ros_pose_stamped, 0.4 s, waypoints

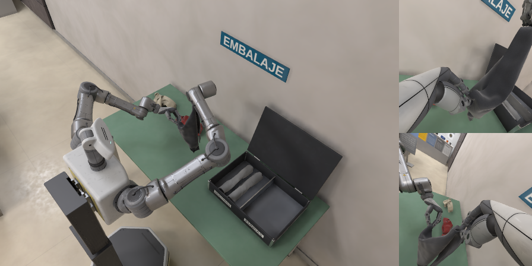R 697 60 494, 4 7 -100, 48 87 8, 0, tips 19 49 131, 25 62 135, 7 59 134, -11 56 131. L 654 188 261, -5 -82 -56, -100 7 -1, 0, tips 19 -50 131, 24 -62 135, 6 -57 133, -11 -56 132. Base. Camera -154 -811 1603, 47 47 -75, 72 -69 2
right_pose: {position: {x: 0.6974, y: 0.0603, z: 0.4941}, orientation: {x: 0.249, y: 0.968, z: 0.041, w: 0.011}}
right_gripper: {position: 0.0000}
right_thumb: {thumb_x: 0.0186, thumb_y: 0.0494, thumb_z: 0.1311}
right_index: {index_x: 0.0252, index_y: 0.0618, index_z: 0.1353}
right_middle: {middle_x: 0.0065, middle_y: 0.0591, middle_z: 0.1344}
right_ring: {ring_x: -0.0111, ring_y: 0.0561, ring_z: 0.1313}
left_pose: {position: {x: 0.6535, y: 0.1885, z: 0.2610}, orientation: {x: 0.602, y: -0.648, z: 0.321, w: 0.339}}
left_gripper: {position: 0.0000}
left_thumb: {thumb_x: 0.0187, thumb_y: -0.0498, thumb_z: 0.1310}
left_index: {index_x: 0.0245, index_y: -0.0619, index_z: 0.1348}
left_middle: {middle_x: 0.0055, middle_y: -0.0568, middle_z: 0.1332}
left_ring: {ring_x: -0.0113, ring_y: -0.0560, ring_z: 0.1316}
base: {forward: 0.0000, left: 0.0000, turn_left: 0.000}

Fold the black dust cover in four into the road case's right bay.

right_pose: {position: {x: 0.7032, y: 0.0418, z: 0.4756}, orientation: {x: 0.344, y: 0.938, z: 0.040, w: 0.016}}
right_thumb: {thumb_x: 0.0196, thumb_y: 0.0671, thumb_z: 0.1230}
right_index: {index_x: 0.0223, index_y: 0.0457, index_z: 0.1285}
right_middle: {middle_x: 0.0062, middle_y: 0.0532, middle_z: 0.1313}
right_ring: {ring_x: -0.0111, ring_y: 0.0563, ring_z: 0.1313}
left_pose: {position: {x: 0.6678, y: 0.2030, z: 0.2867}, orientation: {x: 0.631, y: -0.673, z: 0.270, w: 0.275}}
left_thumb: {thumb_x: 0.0196, thumb_y: -0.0663, thumb_z: 0.1227}
left_index: {index_x: 0.0223, index_y: -0.0463, index_z: 0.1287}
left_middle: {middle_x: 0.0060, middle_y: -0.0538, middle_z: 0.1315}
left_ring: {ring_x: -0.0114, ring_y: -0.0568, ring_z: 0.1316}
base: {forward: 0.0000, left: 0.0001, turn_left: 0.000}
